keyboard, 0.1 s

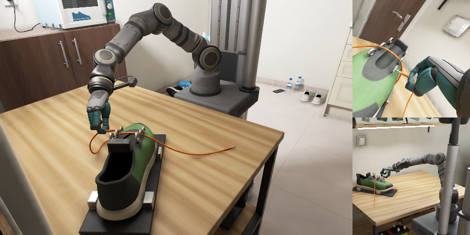R -192 301 467, 10 92 -38, -13 -37 -92, 0, tips 14 35 89, 16 41 91, 5 38 52. Base. Camera 1193, -2 48 87, 100 4 0

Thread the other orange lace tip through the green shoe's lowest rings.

> d3 w1
